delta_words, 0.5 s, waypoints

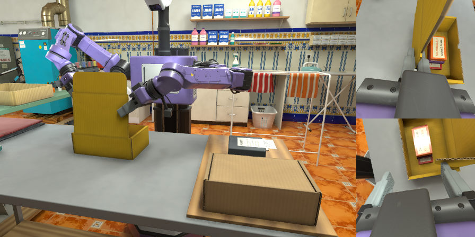R -355 184 933, 55 82 -15, -26 0 -97, 94. L -186 194 779, -80 57 18, 29 10 95, 8. Base. Camera 1166, 0 27 96, 100 0 0

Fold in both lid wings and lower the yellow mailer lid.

R right 7 down 24 away 34 tipaway 0 open 1 L right 9 down 12 away 35 tipnear 23 tipleft 6 close 8 B500500500
